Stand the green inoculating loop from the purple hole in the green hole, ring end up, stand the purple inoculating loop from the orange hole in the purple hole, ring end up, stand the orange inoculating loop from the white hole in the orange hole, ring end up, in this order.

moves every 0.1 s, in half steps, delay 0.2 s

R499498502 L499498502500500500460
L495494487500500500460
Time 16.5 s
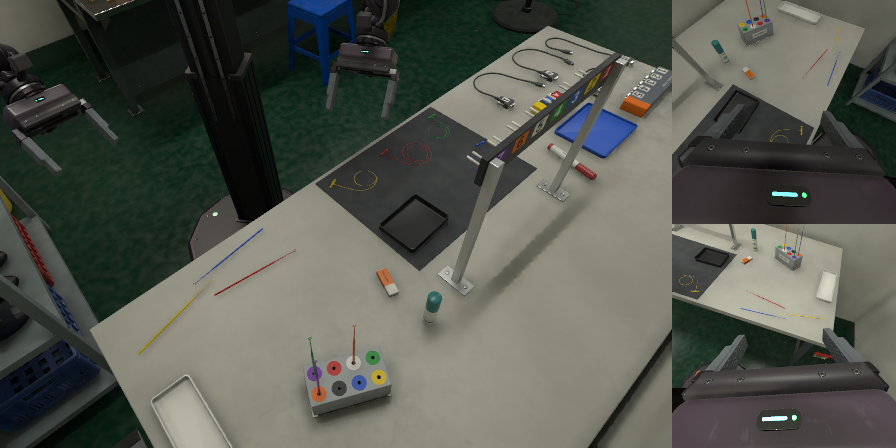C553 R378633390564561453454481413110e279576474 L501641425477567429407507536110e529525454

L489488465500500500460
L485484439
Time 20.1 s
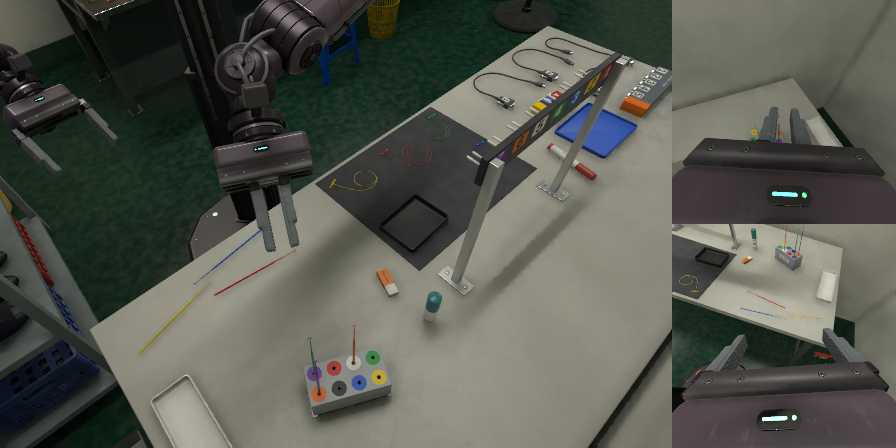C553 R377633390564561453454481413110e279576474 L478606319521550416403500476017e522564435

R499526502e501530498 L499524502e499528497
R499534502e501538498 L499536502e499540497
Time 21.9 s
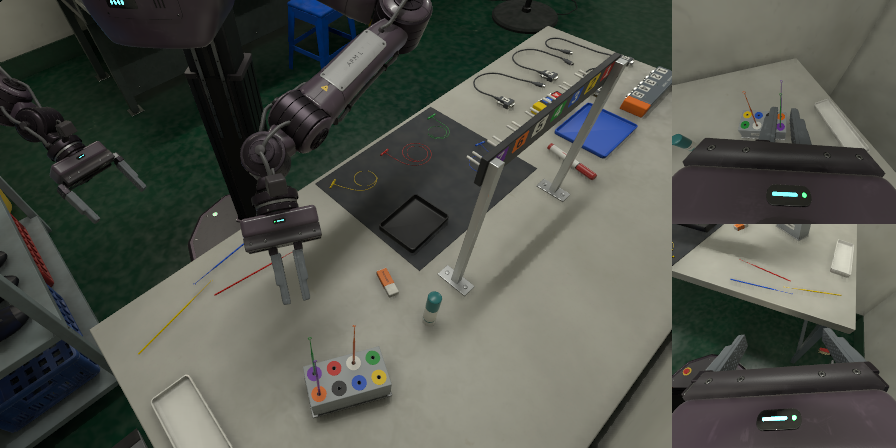C553 R377668390564561453454481413110e279610474 L478641319521550416403500476017e522597435

R499538502e501542498 L499536502e499544497
R499538502e501542498 L499536502e499544497
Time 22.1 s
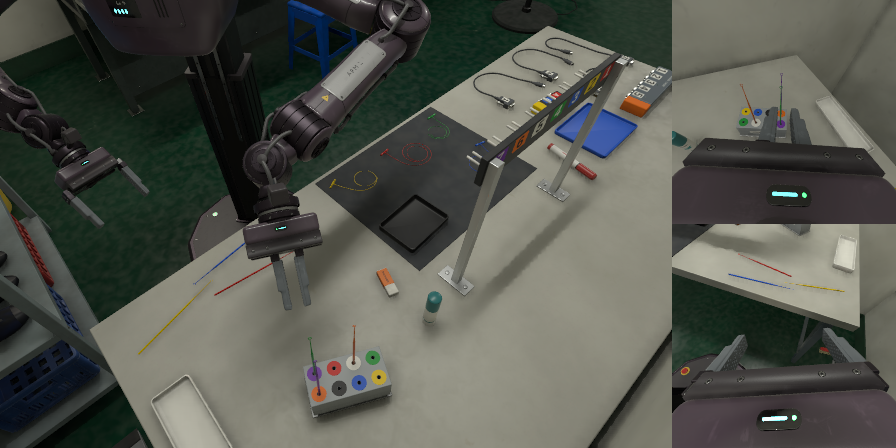C553 R378673390564561453454481413110e279615474 L478646319521550416403500476017e522602435

R499532502e499540497 L499530502e499542497
R499524502e499532497 L498522504e499536497
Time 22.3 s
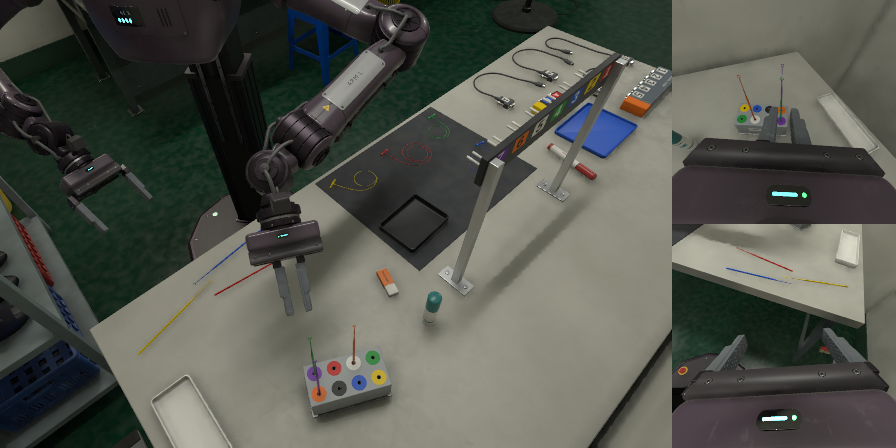C553 R378678390564561453454481413110e279622474 L478651319521550416403500476017e522609435

R499512502e499518497 L498510504e498522499
L501502503
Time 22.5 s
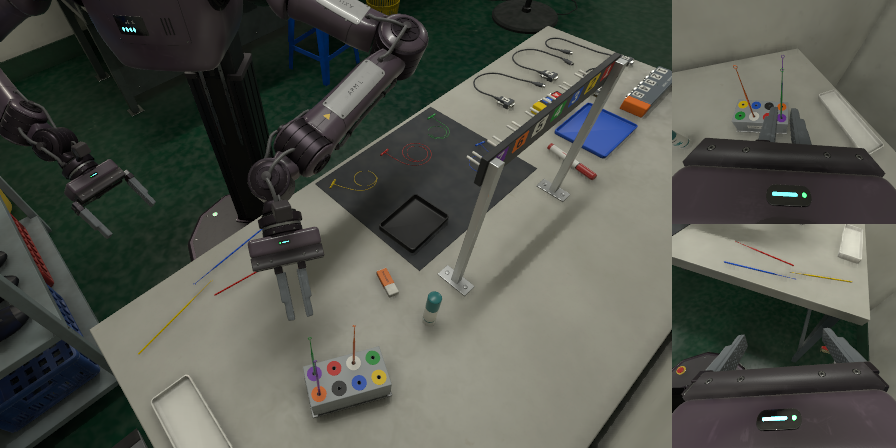C553 R377682390564561453454481413110e279625474 L478655319521550416403500476017e522613435

hold
hold
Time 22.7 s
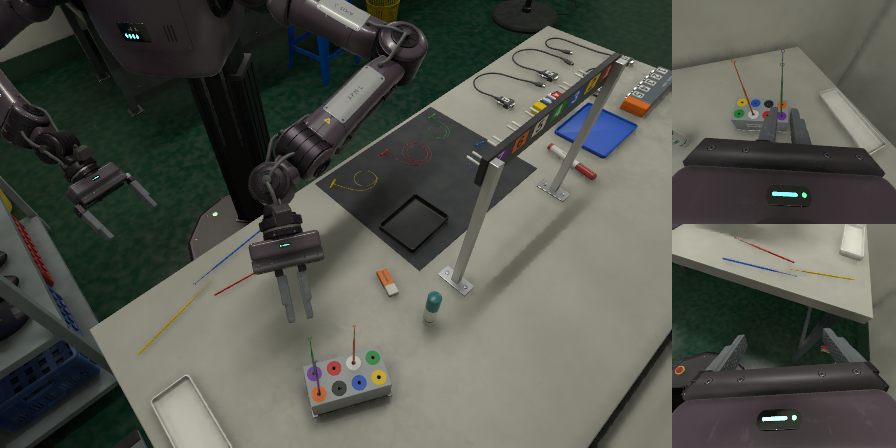C553 R377682390564561453454481413110e278626474 L478655319521550416403500476017e522613435

hold
hold
L503512484
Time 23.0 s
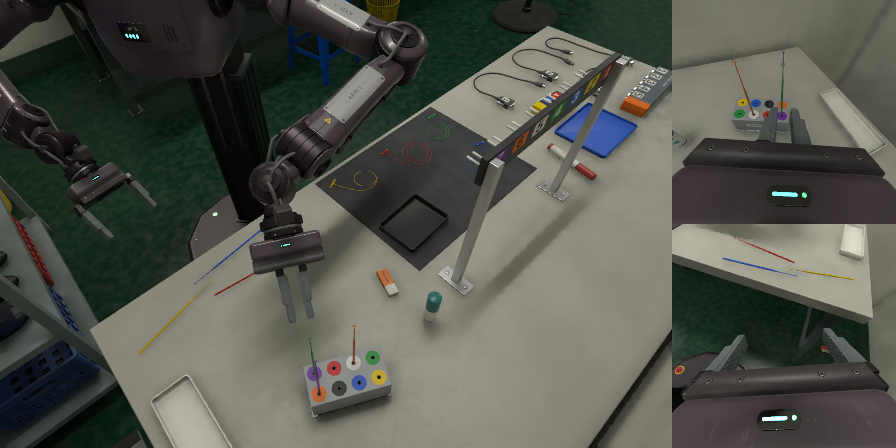C553 R377683390564561453454481413110e279626474 L478655319521550416403500476017e522613435

L509524465
L513530451
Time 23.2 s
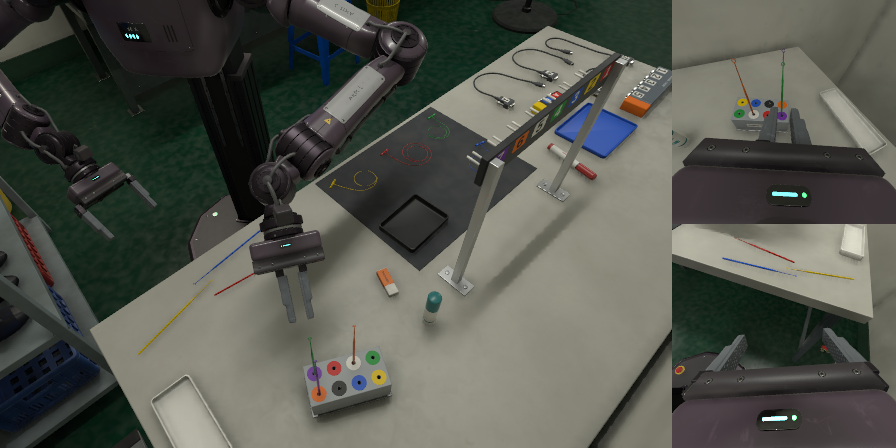C553 R377683390564561453454481413110e279626474 L479656318521550416403500476017e522613435

L514532449
L510526457
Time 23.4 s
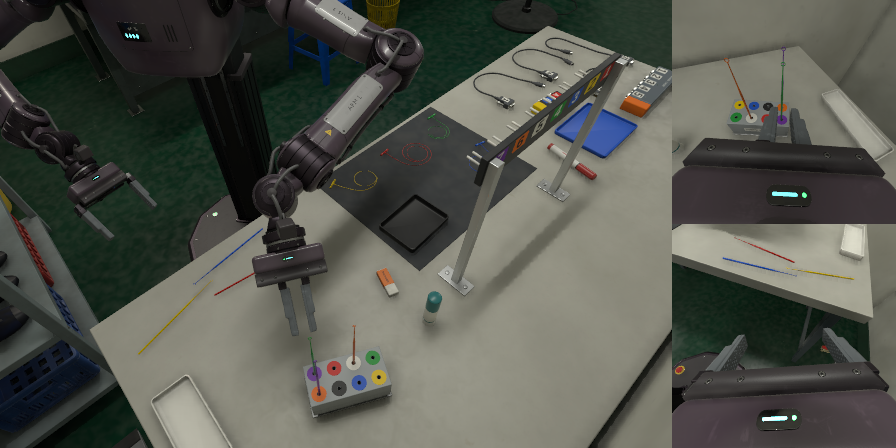C553 R377683390564561453454481413110e279626474 L480659313521550416403500476017e520616433

L506518466500502500483
L504510482
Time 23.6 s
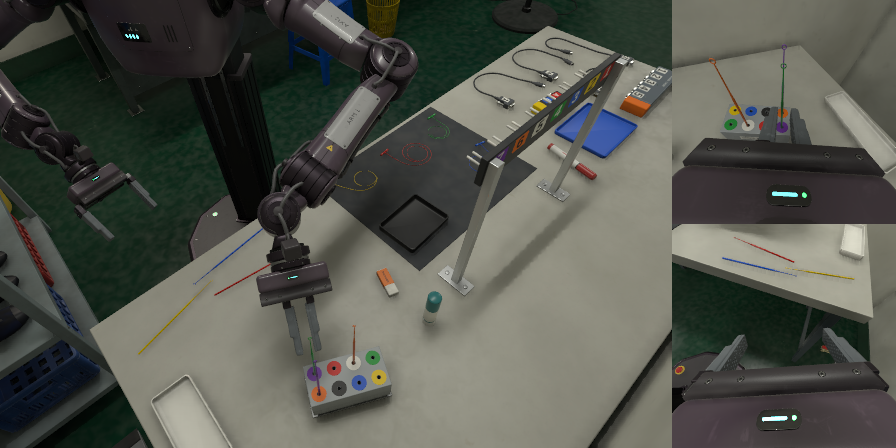C553 R377683390564561453454481413110e279626474 L481663307521550416403500476017e517618430

L502502496
hold
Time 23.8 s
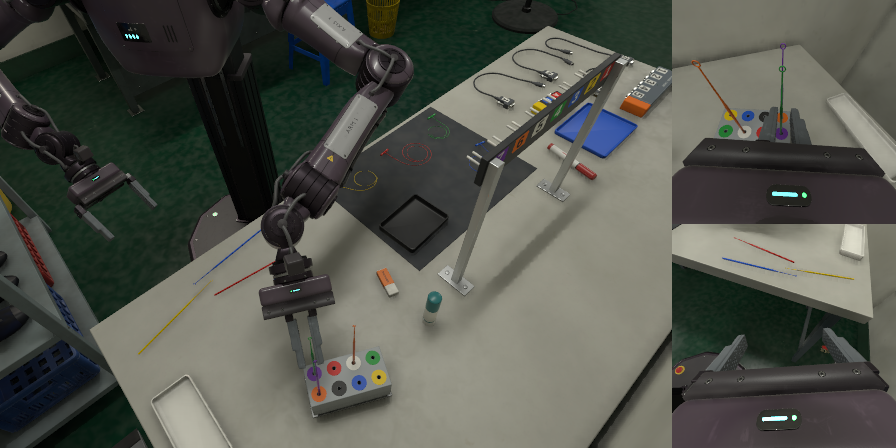C553 R377683390564561453454481413110e279626474 L482665303520550416403500477017e515620427

hold
hold
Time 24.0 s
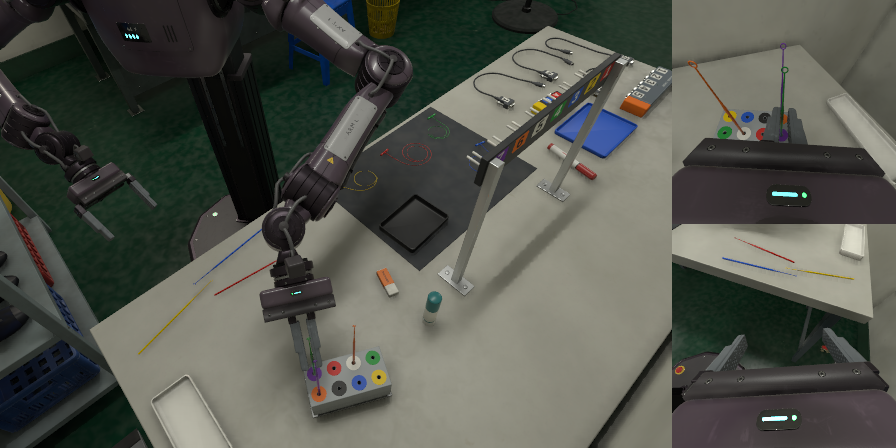C553 R377683390564561453454481413110e279626474 L482665303520550416403500477004e515620427

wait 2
L499476502
L499452502
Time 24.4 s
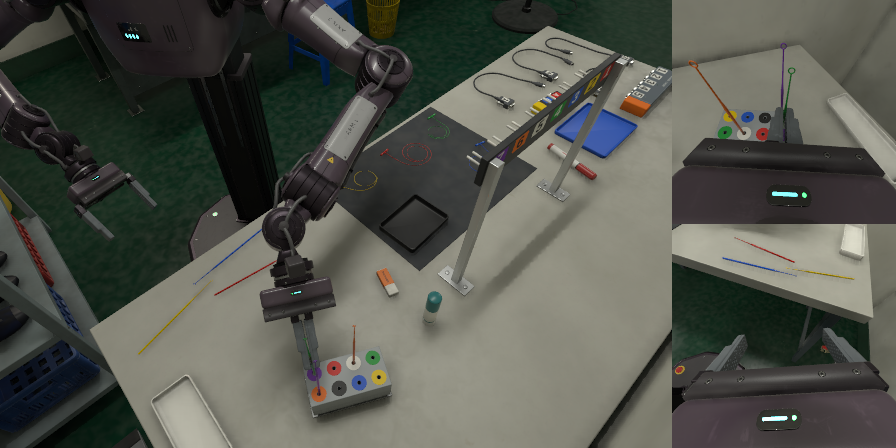C553 R377683390564561453454481413110e279626474 L482665303520550416403500477003e515620427

L501438503
L500436504
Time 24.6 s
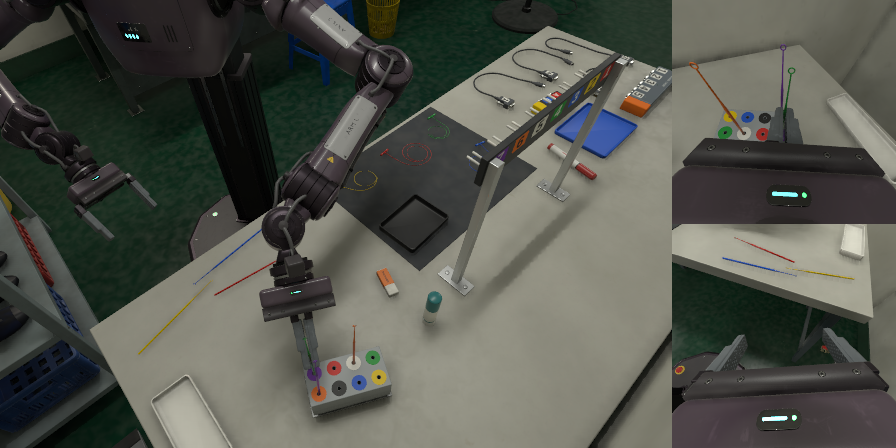C553 R378683390564561453454481413110e279626474 L482662303520550416403500477003e515619427

L506444511
L517458521
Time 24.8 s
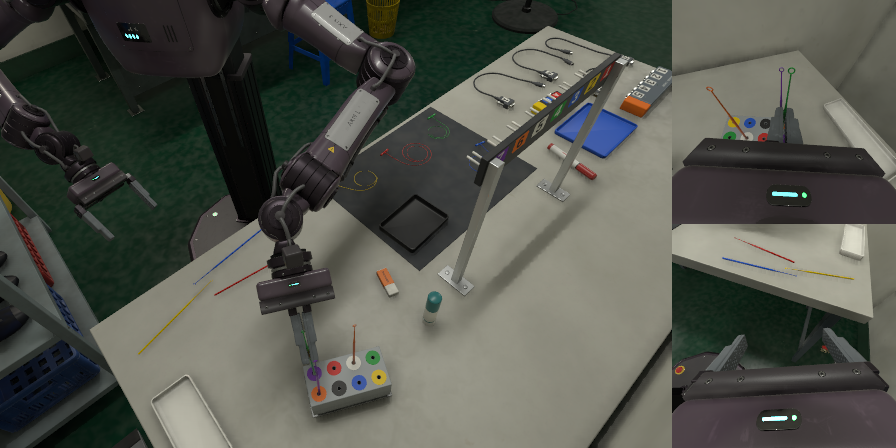C553 R377683390564561453454481413110e279626474 L482655304520550416403500477003e516617427

L538468538
L554474552
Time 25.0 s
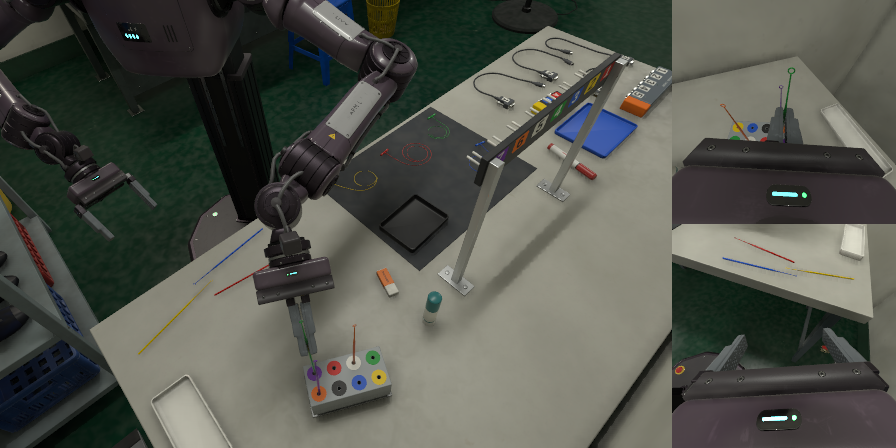C553 R377683390564561453454481413110e279626474 L483650305520550416403500477003e518615429

L559480550
L557488538
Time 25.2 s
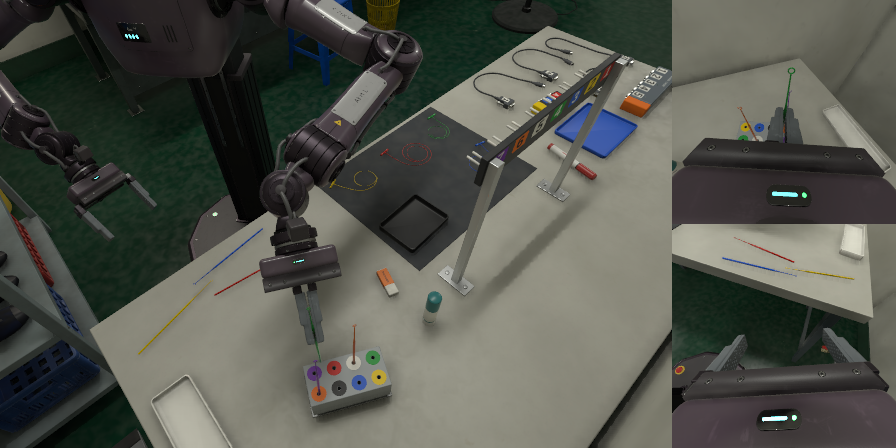C553 R377683390564561453454481413110e279626474 L487647308520550416403500477003e520613431

L555494520
L551500503
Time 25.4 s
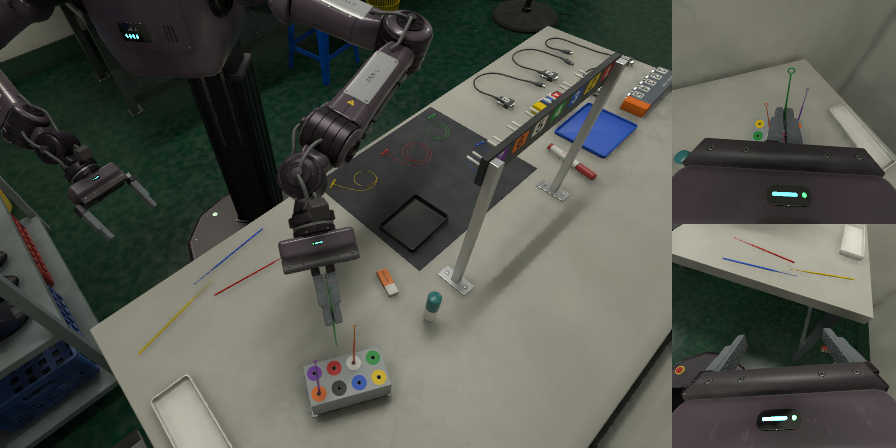C553 R378683390564561453454481413110e279626474 L493645314520550416403500477003e525607438

L542510484
L530518472
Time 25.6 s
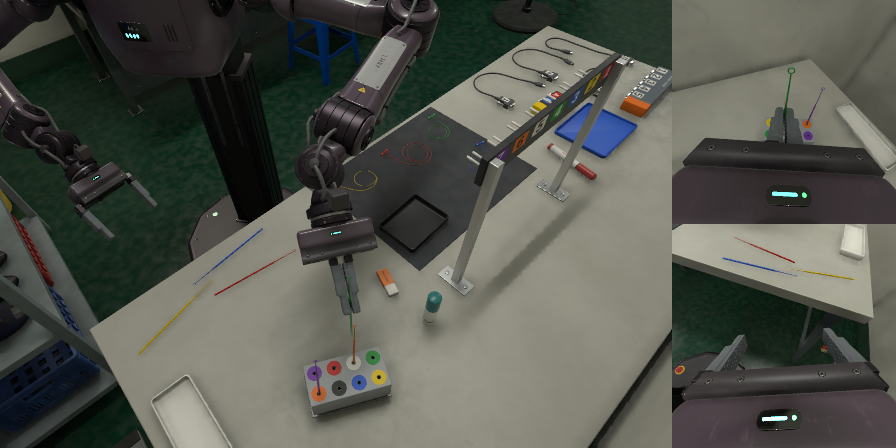C553 R378683391564561453454481413110e279626474 L501644316520550416403500477003e527601442

L516524474
L505528483500500500500
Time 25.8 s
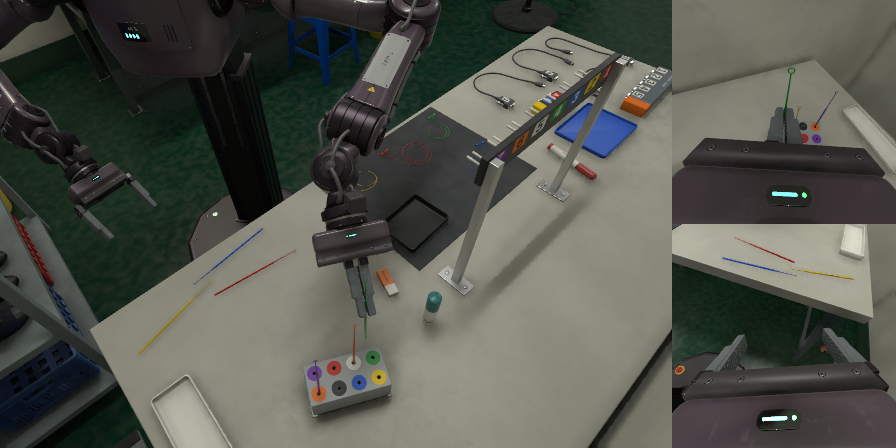C553 R377683390564561453454481413110e279626474 L505646314520551416403500477003e527602442

L499518493
hold
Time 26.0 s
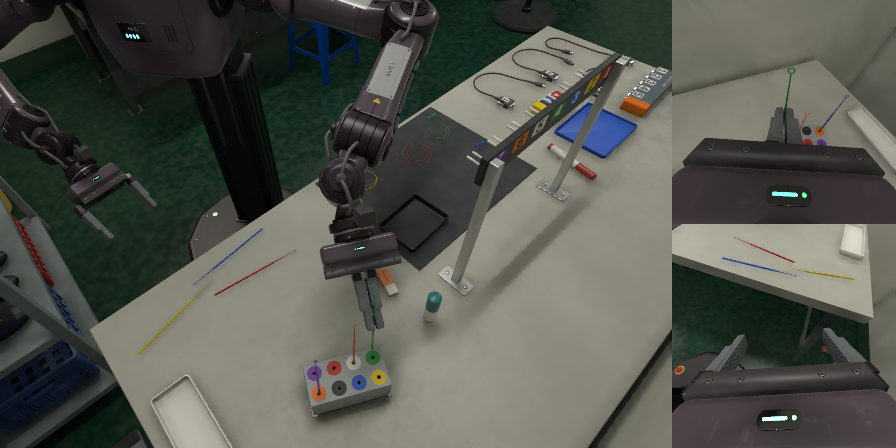C553 R378683390564561453454481413110e279626474 L507649311520551416403500477003e526604440

L498498504
hold
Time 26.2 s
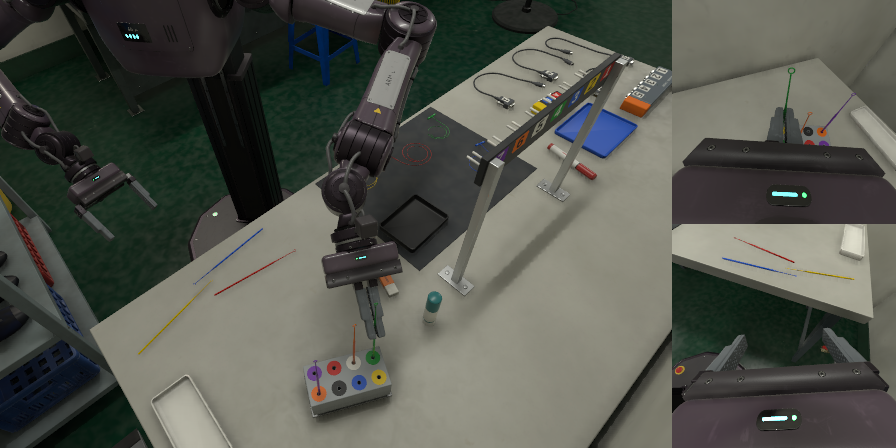C553 R378683390564561453454481413110e279626474 L507651310520551416403500477003e525606439

hold
L498502504502498501500
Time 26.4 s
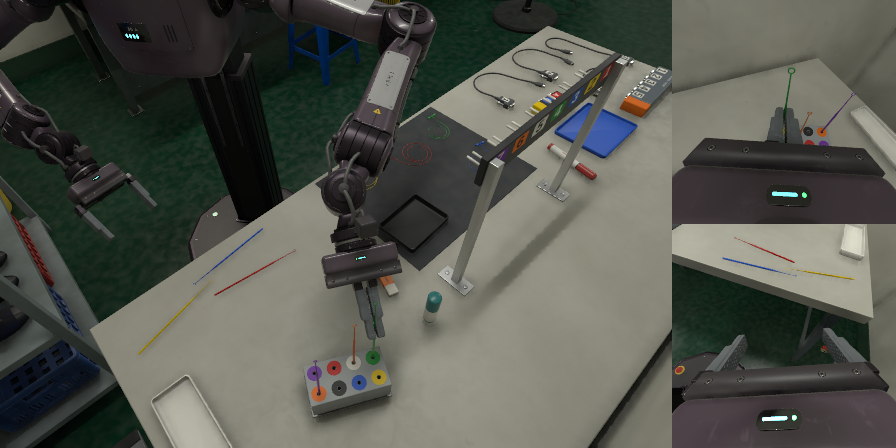C553 R378683390564561453454481413110e279626474 L507651310520551416403500477003e525606439

L498508505
L498512504
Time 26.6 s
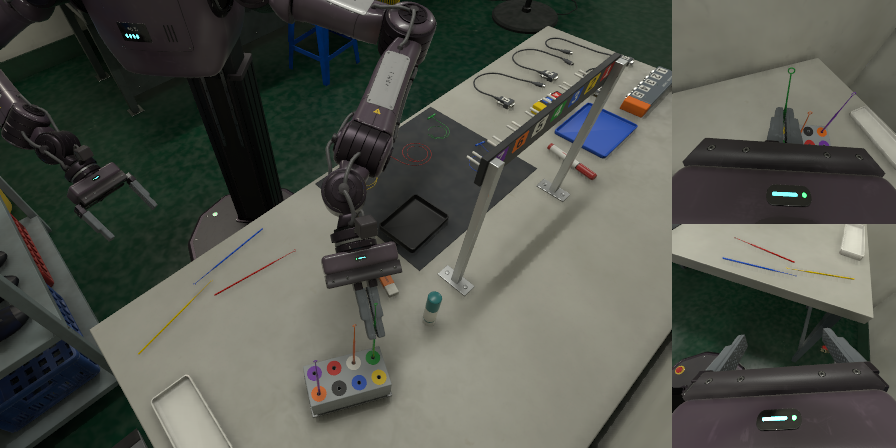C553 R378683390564561453454481413110e279626474 L507652310520551417403500476003e525606439

L498518504
L498532504
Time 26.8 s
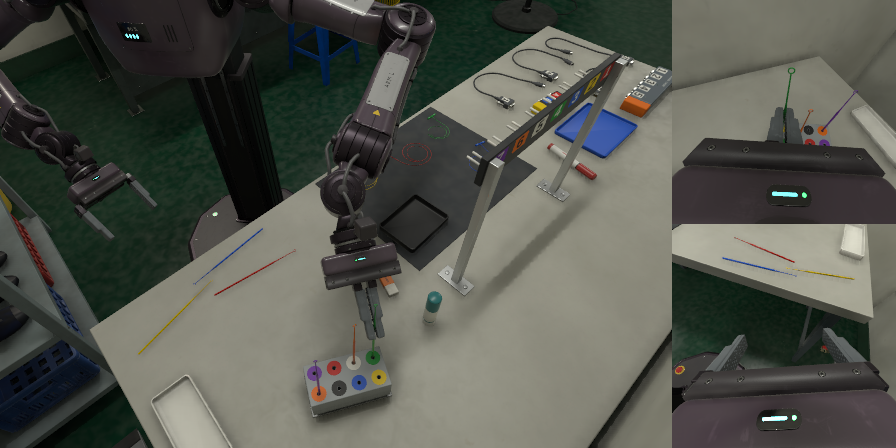C553 R378683390564561453454481413110e279626474 L507653310521551417403500476003e525607439

L498542504500500500500
L498544504
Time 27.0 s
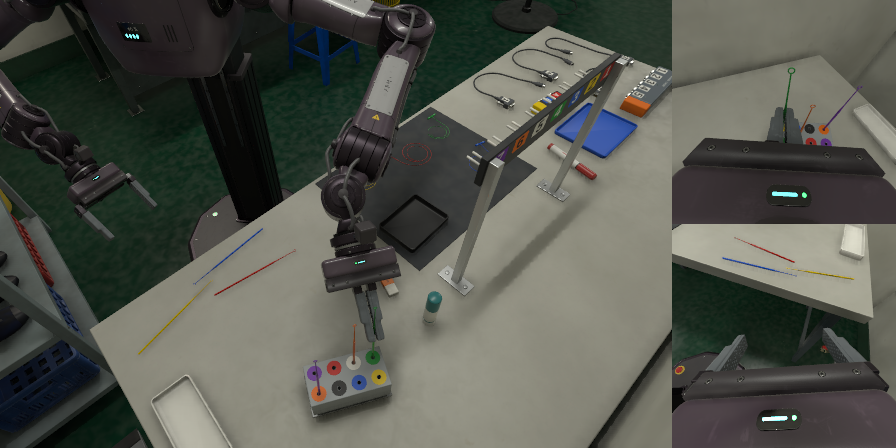C553 R378683390564561453454481413110e279626474 L507657310521551417403500476003e525608439

L498536504
L498520504
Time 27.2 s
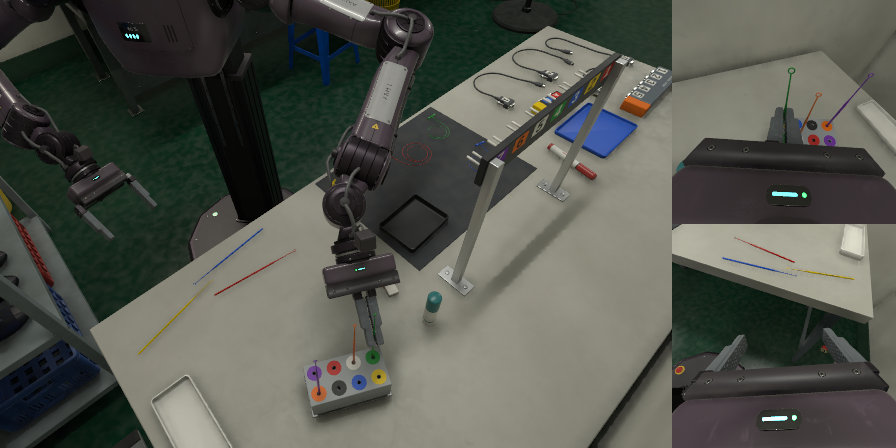C553 R378683390564561453454481413110e279626474 L507661310521551417403500476003e524609439

hold
L499500502
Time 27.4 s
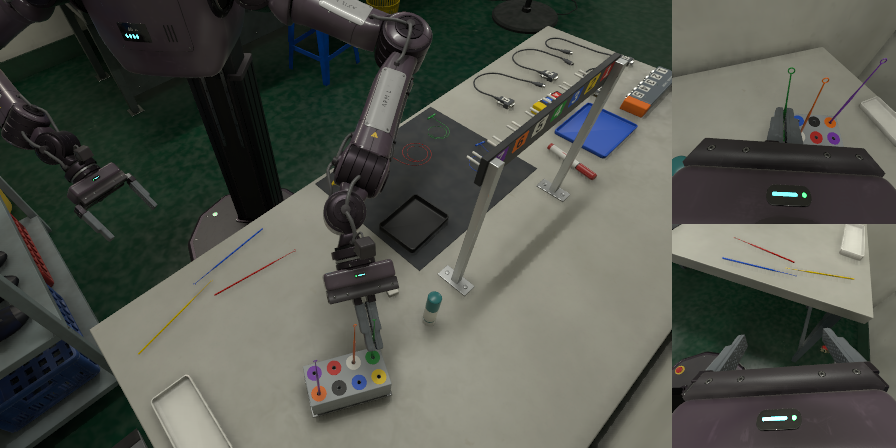C553 R378683390564561453454481413110e279626474 L507665310521551417403500476003e524611438

hold
hold
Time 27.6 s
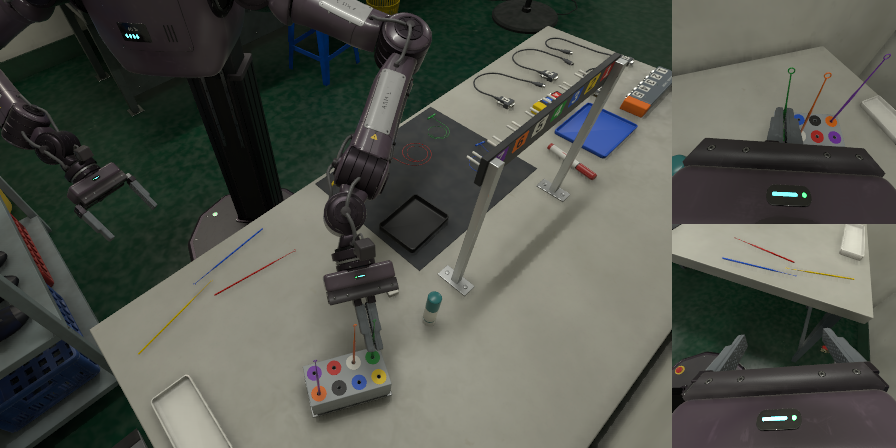C553 R378683390564561453454481413110e279626474 L507665310521551417403500476003e524611438

hold
hold
L498496504
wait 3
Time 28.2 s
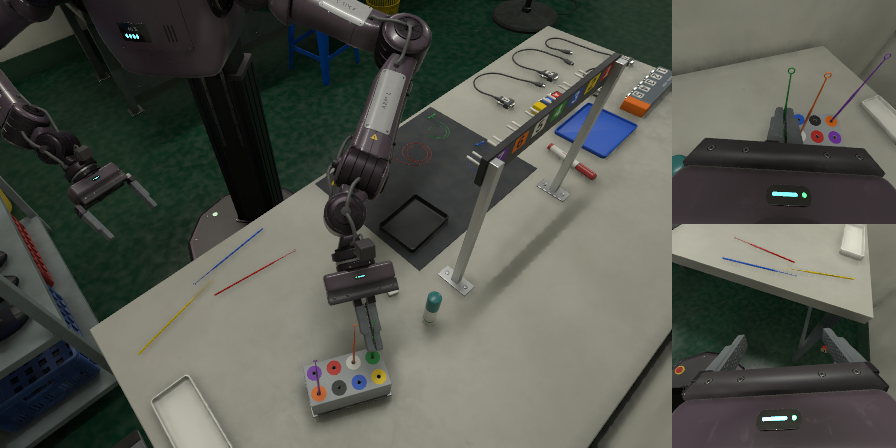C553 R378683390564561453454481413110e279626474 L507665310521551417403500476003e524611438

L498496504500500500515
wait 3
L499498502
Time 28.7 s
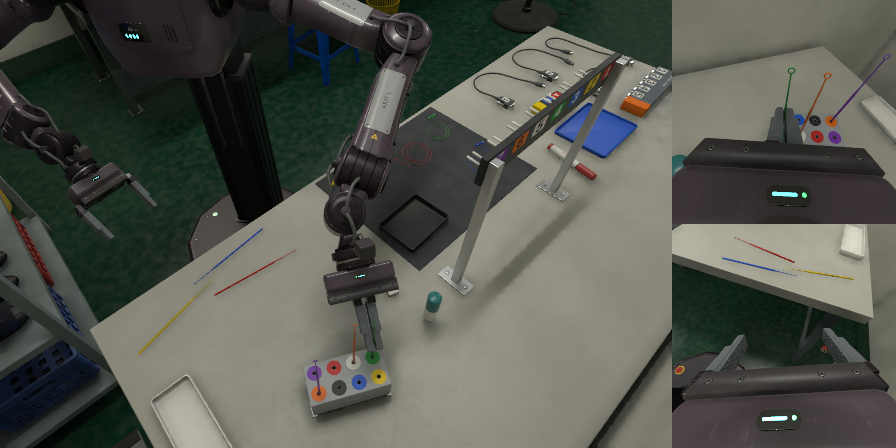C553 R378683390564561453454481413110e279626474 L507665310521551416403500476004e524611438

hold
L496494509
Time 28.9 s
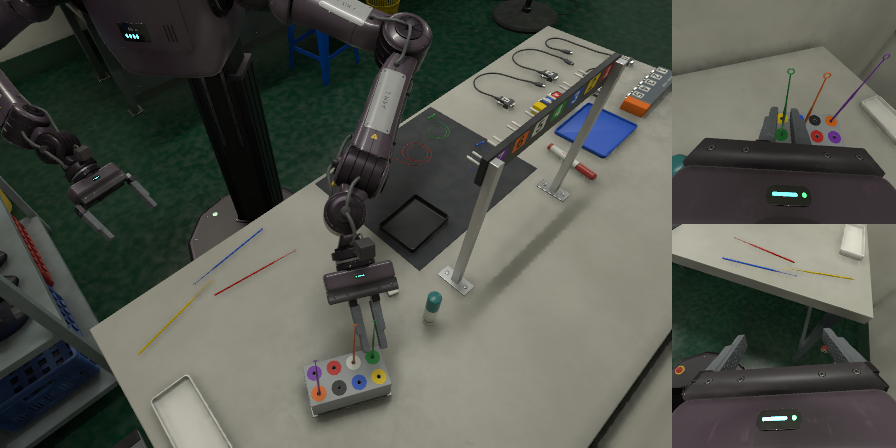C553 R378683390564561453454481413110e279626474 L507665310521551417403500476018e524611438

L493486521
L489478530
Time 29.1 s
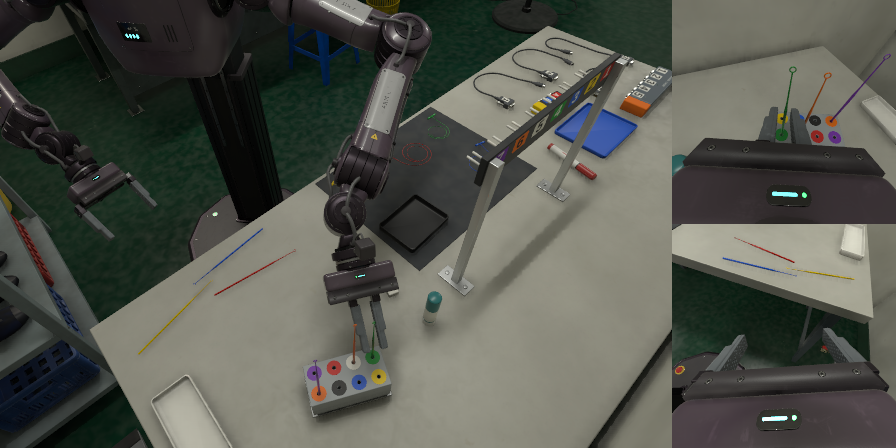C553 R378683390564561453454481413110e279626474 L507665310521551417403500476018e524611438

L480476535
L470480528
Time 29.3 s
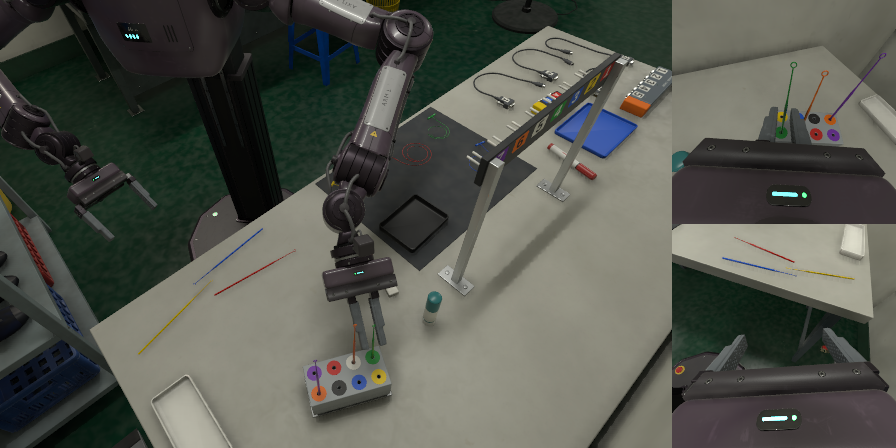C553 R378683390564561453454481413110e279626474 L506664312521551417403500476018e525609440

L458486512
L446492494
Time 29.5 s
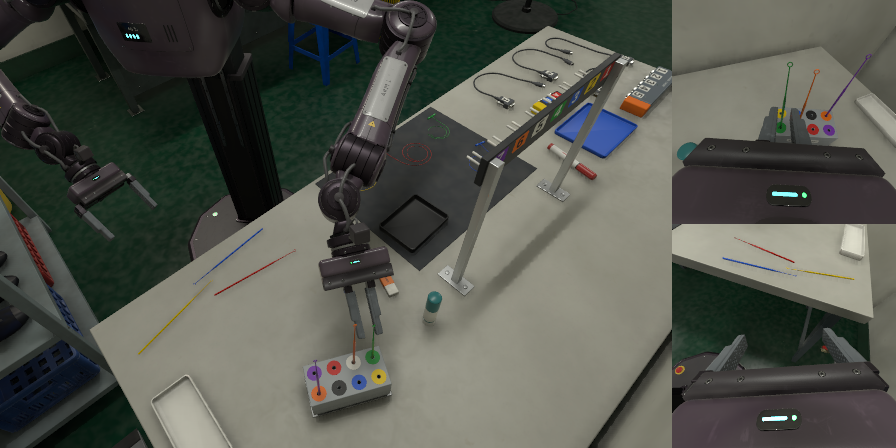C553 R378683390564561453454481413110e279626474 L504661317521551417403500476018e526606442

L437496479
L438496468498500499500
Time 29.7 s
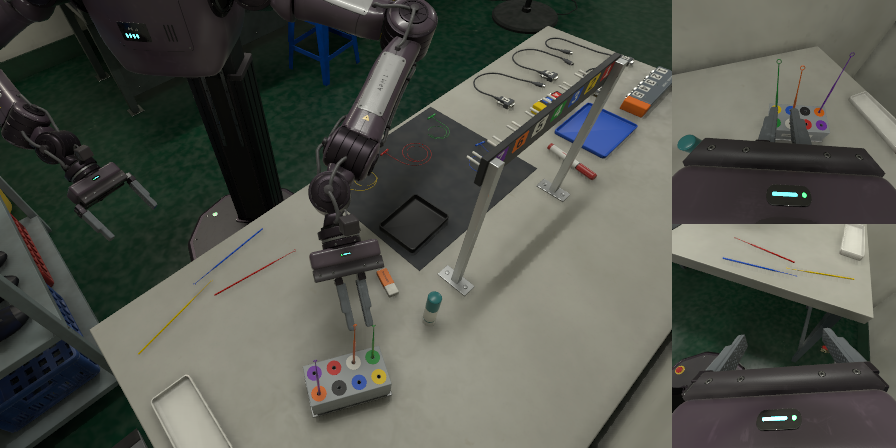C553 R378683390564561453454481413110e279626474 L498660317521551417403500476018e525608440

L443496460
L454496460
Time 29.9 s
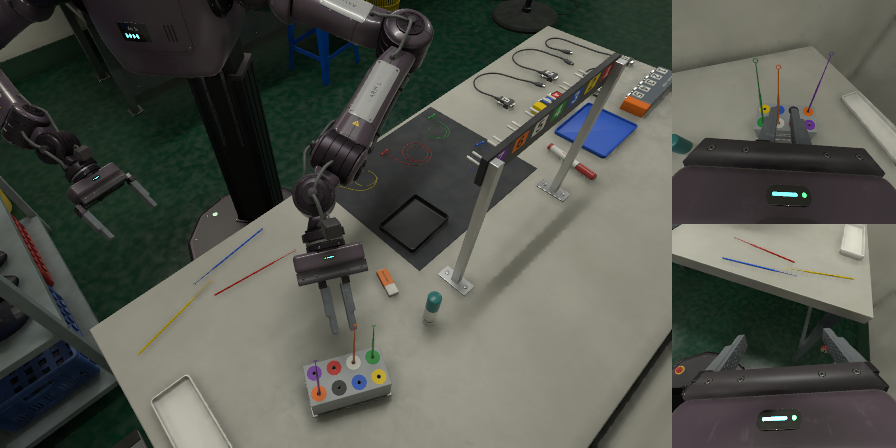C553 R378683390564561453454481413110e279626474 L493660315521551417403500476018e524611438

L467496466
L481496479
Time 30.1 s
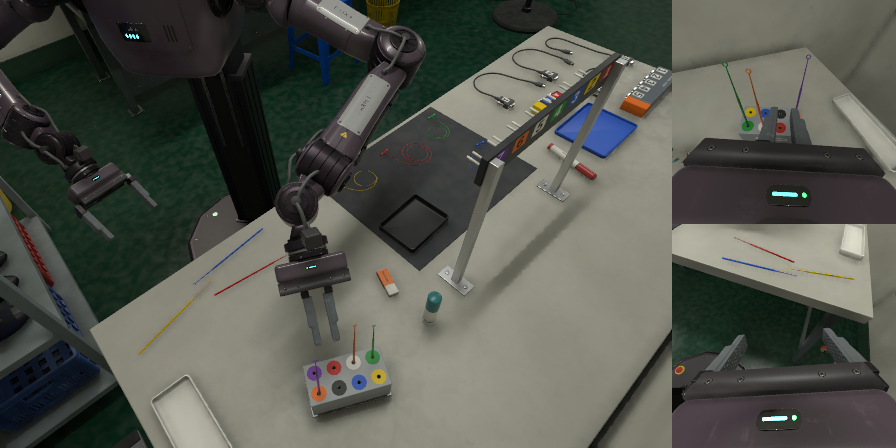C553 R378683390564561453454481413110e279626474 L487660310521551416403500476018e520616433

L492496492
L498496499
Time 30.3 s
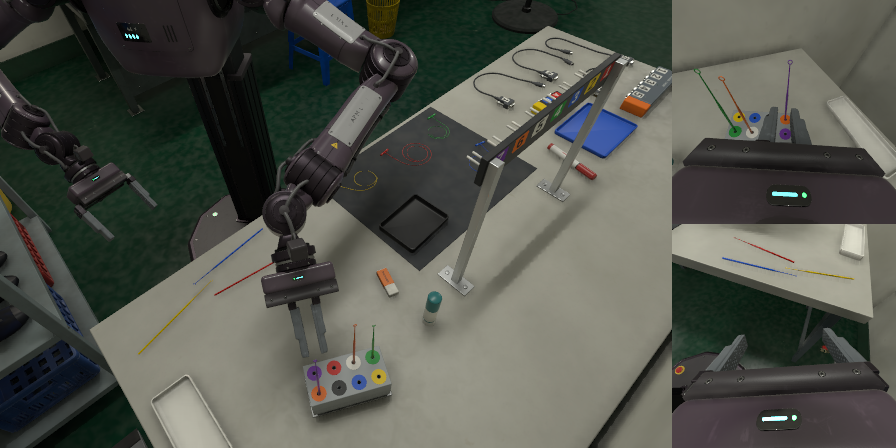C553 R377683390564561453454481413110e279626474 L483659306521551416403500476018e516620429

hold
hold
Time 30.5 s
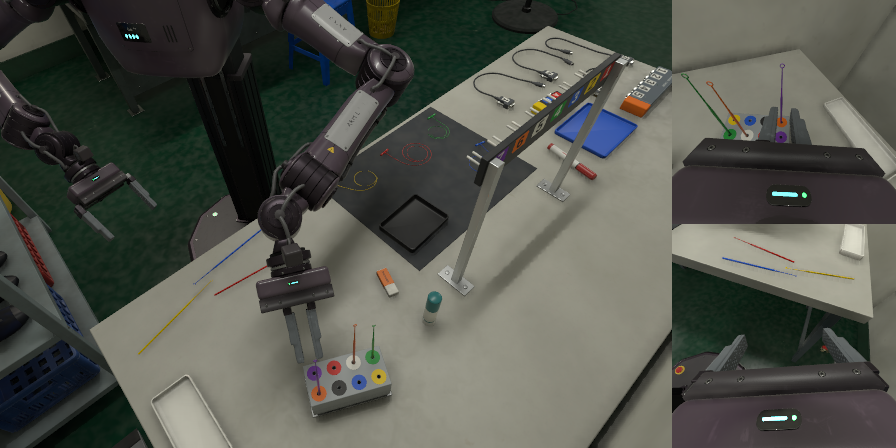C553 R377683390564561453454481413110e279626474 L482659304521551416403500476018e515620428

hold
hold
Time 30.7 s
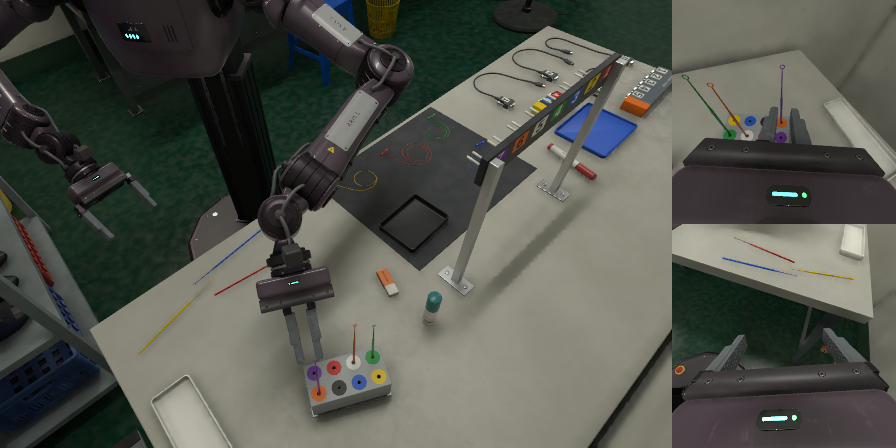C553 R377683390564561453454481413110e279626474 L482659304521551416403500476018e515620428

hold
L501500503
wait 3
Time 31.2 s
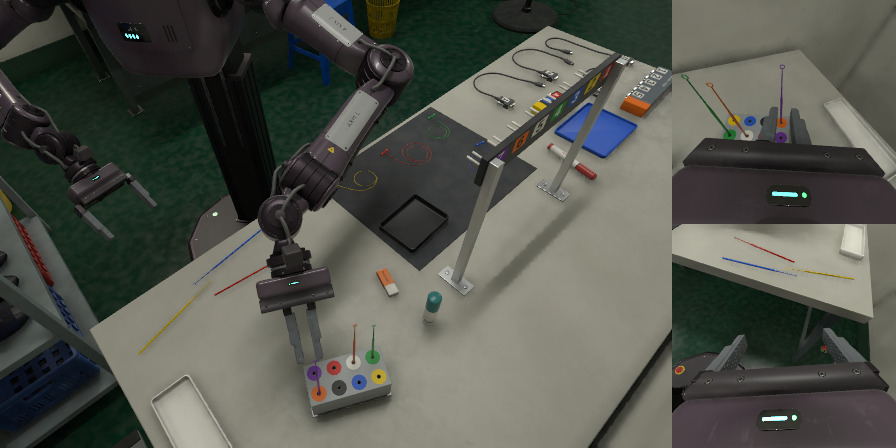C553 R377683390564561453454481413110e279626474 L482659304521551416403500476018e515620428

L505510485498500499500
L509520465
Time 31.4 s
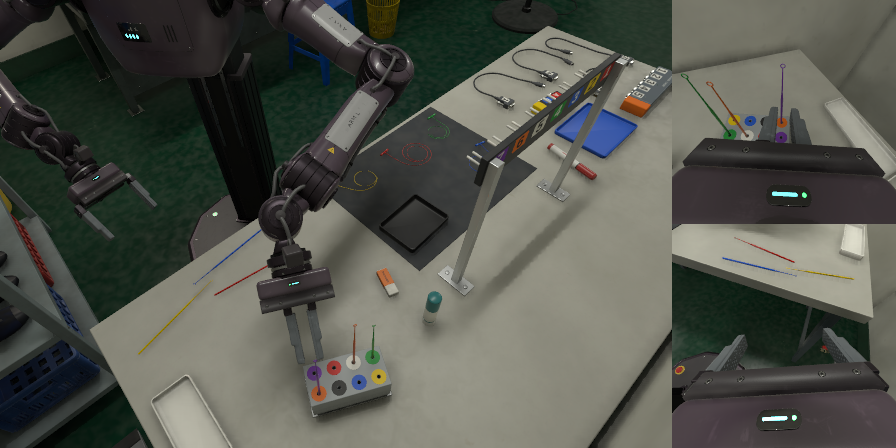C553 R377683390564561453454481413110e279626474 L482659304521551416403500476018e515620428

L509524460498502499500
L508518466498502499483
